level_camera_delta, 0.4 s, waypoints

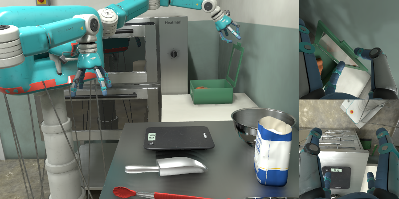R -207 240 930, 0 100 0, 71 0 70, 126, tips 0 -73 123, 72 0 123, 0 72 123, -72 0 123. L 427 135 1464, 62 79 4, 79 -62 3, 31, tips 0 23 123, 95 0 110, 0 -21 123, -93 0 111. Base. Camera 460, -1 29 96, 100 4 0

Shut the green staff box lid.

R500500500500500500500t500500500i500500500m500500500 L519517493500500500501t500501500i502500499m500499500r497500496 B500500500
